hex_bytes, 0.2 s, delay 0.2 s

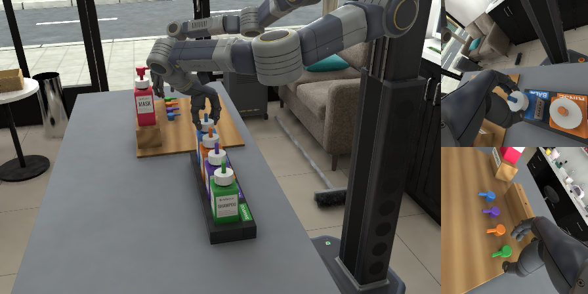R -229 570 1564, 0 100 0, -53 0 -85, 53, tips 15 13 124, 24 81 125, 6 81 125, -10 40 66, -22 39 59. L -57 478 1056, 0 100 0, -66 0 -75, 34, tips 15 -22 124, 24 -72 125, 6 -70 125, -10 -43 56, -22 -42 51. Base. Camera 627, -2 46 89, 100 3 0

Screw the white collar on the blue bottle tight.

7FC7FE80280080080072280080080080080080080080080080080080080080080080480A7F67FC80F888CCD800800800800800800800800800800800800800800800800800800
